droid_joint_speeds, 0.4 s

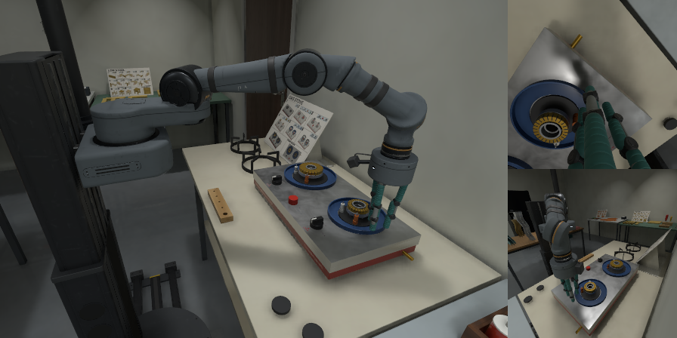R joints 4 29 73 45 -19 73 -48, 641 -290 130, 1 1 -100, -12 -99 -1, 33. Torso joints 876. Base. Camera 109 -728 588, 33 83 -45, 93 -37 1

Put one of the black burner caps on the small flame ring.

[-0.26, 0.73, -0.26, 0.68, 0.18, -0.51, -0.30, 0.53, 0.000, 0.000, 0.000, 0.000]
